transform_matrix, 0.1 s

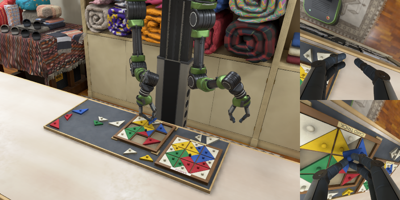R 451 95 984, 1 36 -93, -44 84 32, 3, tips 0 -13 145, 12 11 147, -12 4 145. L 299 552 1038, 0 0 -100, -28 96 0, 20, tips 0 19 146, 12 -18 146, -12 -18 146. Base. Camera 1616 678 1809, -79 -40 -48, -46 89 3
right matrix: -0.898 -0.440 0.006 0.451 -0.408 0.839 0.360 0.095 -0.164 0.321 -0.933 0.984; gripper: 0.003; thumb: 0.000 -0.013 0.145; index: 0.012 0.011 0.147; middle: -0.012 0.004 0.145
left matrix: -0.959 -0.283 0.002 0.299 -0.283 0.959 0.003 0.552 -0.003 0.003 -1.000 1.038; gripper: 0.020; thumb: 0.000 0.019 0.146; index: 0.012 -0.018 0.146; middle: -0.012 -0.018 0.146
base: 0.000 0.000 0.000

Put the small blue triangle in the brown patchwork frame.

right matrix: -0.757 -0.652 -0.045 0.433 -0.630 0.710 0.315 0.118 -0.174 0.267 -0.948 0.967; gripper: 0.000; thumb: 0.000 -0.009 0.144; index: 0.012 0.005 0.145; middle: -0.012 0.005 0.145
left matrix: -0.959 -0.283 0.002 0.299 -0.283 0.959 0.004 0.552 -0.003 0.003 -1.000 1.038; thumb: 0.000 0.018 0.145; index: 0.012 -0.019 0.146; middle: -0.012 -0.019 0.146
